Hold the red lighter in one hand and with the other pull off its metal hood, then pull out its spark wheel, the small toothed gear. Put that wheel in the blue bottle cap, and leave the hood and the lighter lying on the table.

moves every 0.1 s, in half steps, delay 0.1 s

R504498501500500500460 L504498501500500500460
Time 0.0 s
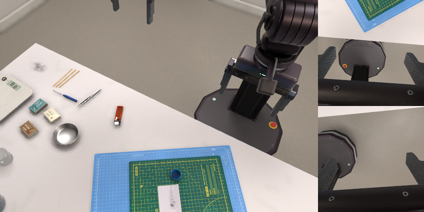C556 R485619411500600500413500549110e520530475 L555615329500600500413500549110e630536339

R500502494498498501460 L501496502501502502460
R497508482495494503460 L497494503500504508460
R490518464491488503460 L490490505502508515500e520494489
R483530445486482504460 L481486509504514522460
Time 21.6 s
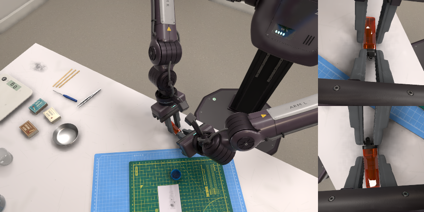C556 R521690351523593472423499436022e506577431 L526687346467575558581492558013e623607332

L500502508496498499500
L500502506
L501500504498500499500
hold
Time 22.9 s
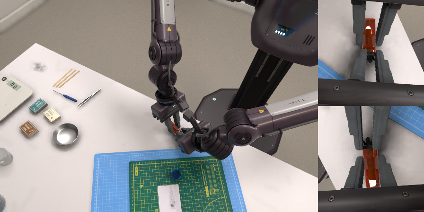C556 R521690351523593472423499436022e506577431 L526688347467577555581493558013e622606333

L499502502502500499500
L501502502503502497500
hold
L501502502502502499500
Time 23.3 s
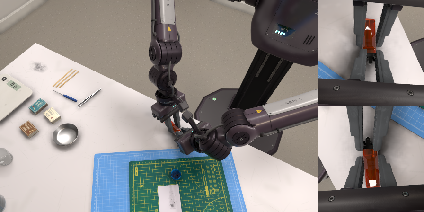C556 R521690351523593472423499436022e506577431 L525688347469577556581491558013e620606334

L501502502502502499500
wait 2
L501504502
hold
L502504501
hold
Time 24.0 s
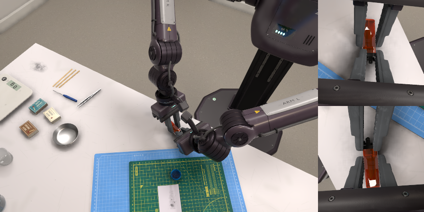C556 R521690352523593472423500436022e506577431 L525688347470576558582489557013e619607335

hold
hold
L504506501
hold
hold
hold
hold
hold
L504506499
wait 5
L507506498
hold
hold
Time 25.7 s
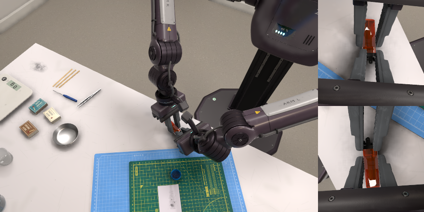C556 R521690352523593472423500436022e506577431 L525688347470576558582490556013e620607334

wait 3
L507506496
hold
hold
L507506496
hold
hold
L507504496
hold
L506500493501502498500
L506498493502502499500
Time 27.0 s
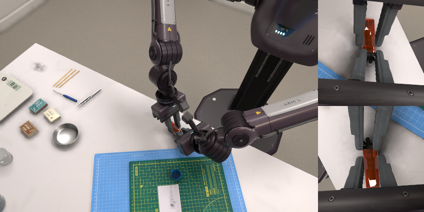C556 R521690351523593472423499436022e506577431 L526688347470576558582489556013e620607334

R501502502 L505494497
L503494497502500501500
L502496499
hold
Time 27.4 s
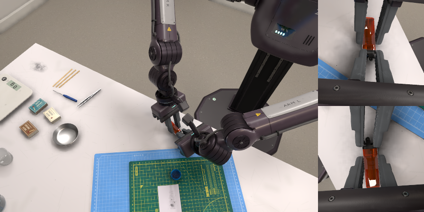C556 R521690351523593472423499436022e506577431 L526687346471575560582488556013e619608335

L503500505498500501500
L500502506496500501500
L500502506496498499500
L500502506
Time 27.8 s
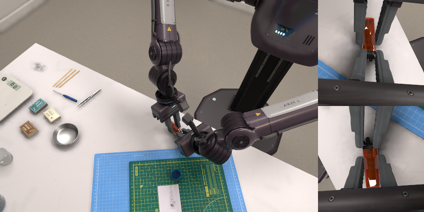C556 R521690351523593472423499436022e506577431 L526688347470576558582489556013e619607335

hold
L501502504498500499500
hold
hold
